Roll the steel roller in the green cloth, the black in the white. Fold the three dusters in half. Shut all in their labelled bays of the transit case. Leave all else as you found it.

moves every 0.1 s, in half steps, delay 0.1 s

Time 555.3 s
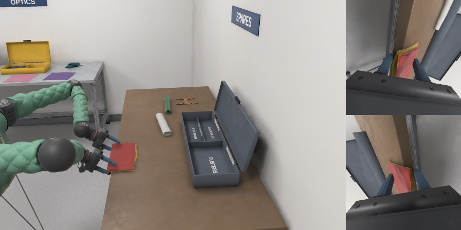C525 R421722569584555506446584495054e402631459 L416722624584555506554416504054e325670736

R492488499 L490486497
R492488499500500500489 L492488499500500500480
R494490499 L494490499
R496492498502500499490 L496494498500500500490
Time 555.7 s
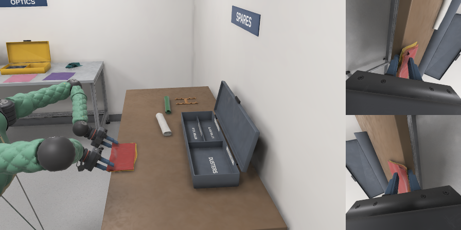C525 R419720569583555506446584495026e401630459 L415720624584555506554416504026e325669736

R496496498 L496498498
R493500498500500500484 L493500498500500500484
R492504499 L493502498
R492504499 L493504498
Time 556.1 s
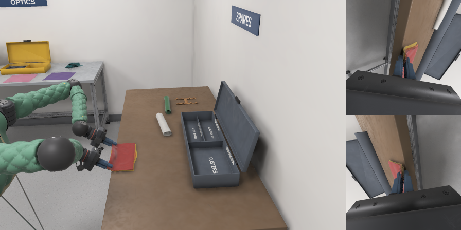C525 R419720569584555506446584495005e401630459 L414720624584555506554416504006e324669736

R496502498
hold
R499498498
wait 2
R499494498 L499496498
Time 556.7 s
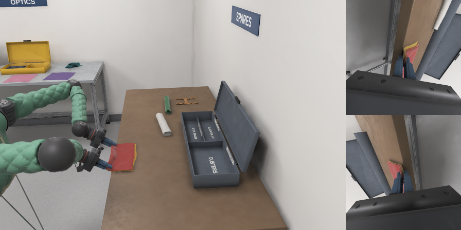C525 R418721569584555506446584495005e402630459 L414721624584554506554416504006e324670736

R502488499500500503500 L500490500501500504500
R504478499500500507500e493484490 L503480498500500510500
R509470498499500513500e490478483 L509470498499500513500
R519462499499500516500e486474478 L519462499499500516500
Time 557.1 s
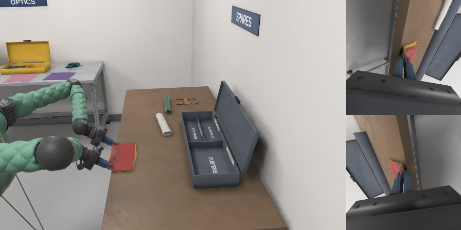C525 R419719569582557506443582495005e401629458 L415718624581558506558418504006e324669736

R529458499499500518500e484470472 L530456500499500518500
R537456500499500523500 L539456499498500524500
R544452500499500526500 L544452500498500524500
R547452500499500526500e489490485 L546452498499500526500e537460480
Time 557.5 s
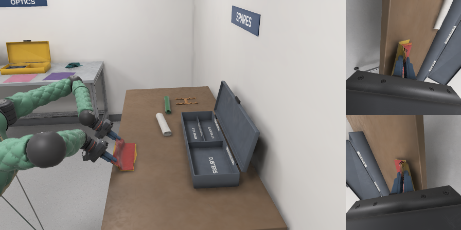C525 R427709569570571505429571494005e396620451 L423709625571571505570429505006e329660734

R547454500498500524500e488478484 L546452498499500526500
R546454498499498523500 L546450498498500524500
R544450500501498524500 L546450498498498524500
R545450497498500524500 L545450497498500524500
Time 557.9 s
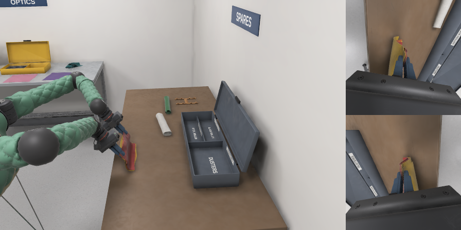C525 R436701570559581505420559493005e394616448 L432701625559581504581441506006e334654731

R545450494498500521500 L545450494499500523500
R546450491499500518500 L546450491500500520500e550468463
R544450485500500517500 L547448486499500516500
R543448481499502516500e500496503 L543448481499500513500
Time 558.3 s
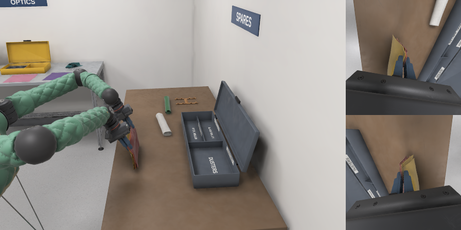C525 R446691569546589504412546492005e392614447 L442691624546589503589454507006e343648725

R545448480499502513500e501496504 L543448478499500513500
R545448480498500511500e502498506 L546448478499500513500
R545452477500500510500 L546450478500500510500
R547456476499500508500 L547456476500500507500
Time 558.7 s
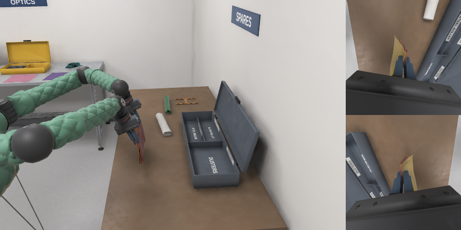C525 R455681565537593503408538493005e391612446 L452681620537593502593463507006e352642718

R550458473499500508500 L549458472500500507500
R551462472499500506500 L553464471500500507500
R553468471501500504500e508510511 L555468470499500506500
R556474469500500503500e509510513 L556472469
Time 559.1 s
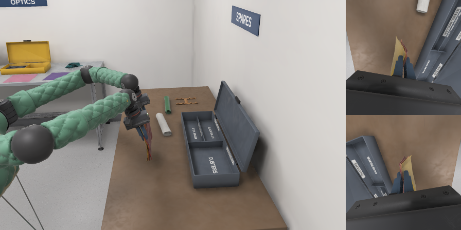C525 R466674560532595503406533493005e391612445 L463674614532595502594468507006e361638709

R558476467500502503500e511512515 L558476467
R557482466 L560480466500500500500
R557484466 L558484465e551494435
R557486466 L557486466
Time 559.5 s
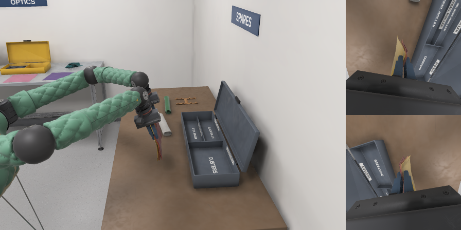C525 R479670553531595502405531493005e391612446 L476670608531595502595469507006e370636698

R554486468 L552486469
R544490472 L543488474
R539490476 L539488476500502500500
R530490480e513512521 L530490480
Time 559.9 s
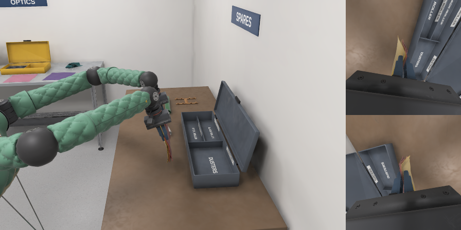C525 R490668547531595502405531493005e393615447 L487668602531595502595469507006e377634688

R523490483 L524492485
R515492489 L513494491
R507494492 L508494494
hold
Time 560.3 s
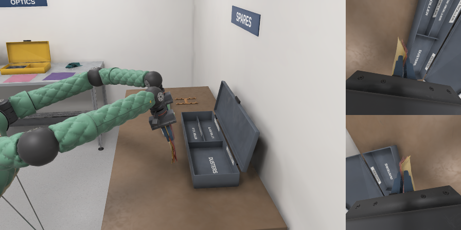C525 R495667544531595502405531493005e393615447 L491667599531595501595469506006e381634683

R499496498
hold
hold
hold
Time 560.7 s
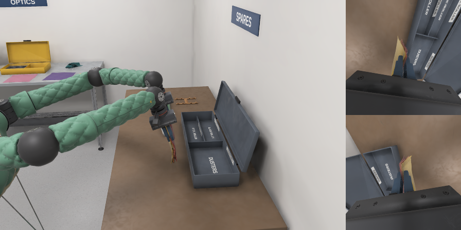C525 R495667544531595502405531493005e393615448 L492667599531595501595469506006e381634682

hold
R497496500
hold
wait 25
B501500500
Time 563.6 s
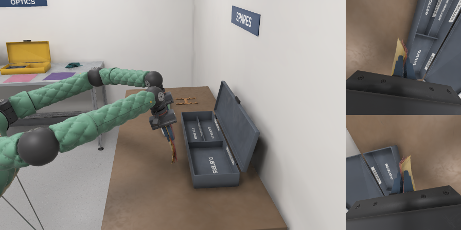C525 R495667544531595502405531493005e393615448 L492667599531595501595469506006e381634682

B503500500
R497498500 B506500500
B509500500
B511500500
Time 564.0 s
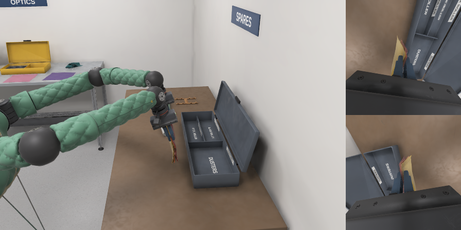C525 R497667544531595502405531493005e395615448 L493667599531595501595469506006e382634682

L499498498 B514500500
B517500500
B519500500
B520500500
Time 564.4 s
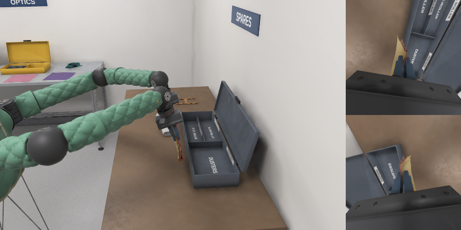C525 R503667545531595502405531493005e400615448 L500667599531595501595469506006e388634682

B522500500
B524500500
B525500500
B526500500
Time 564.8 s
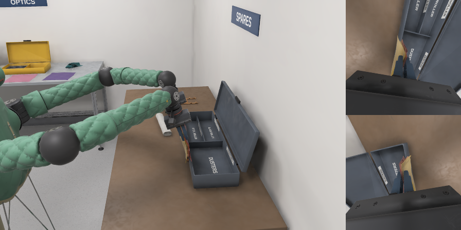C525 R512667545531595502405531493005e409615449 L509667600531595501595469506006e397634683

B527500500
B527500500
B527500500
B526500500
